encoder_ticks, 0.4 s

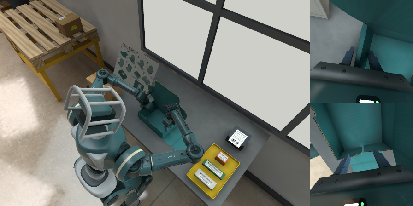R joints 90 37 -90 104 90 -89 -22, 445 -128 85, 0 1 -100, 100 -1 0, 69. L joints 90 35 -100 110 69 -76 78, 471 106 40, 30 0 -95, -2 -100 0, 43. Torso joints 296. Base. Camera -117 -547 1234, 43 44 -79, 70 -71 -1
3075,2467,1023,3231,3076,1031,1796,69,3073,2441,909,3298,2835,1178,2932,43,296,0,0,2048

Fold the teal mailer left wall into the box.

3065,2468,1014,3232,3059,1045,1799,68,3055,2452,883,3316,2734,1212,2973,34,297,0,0,2048
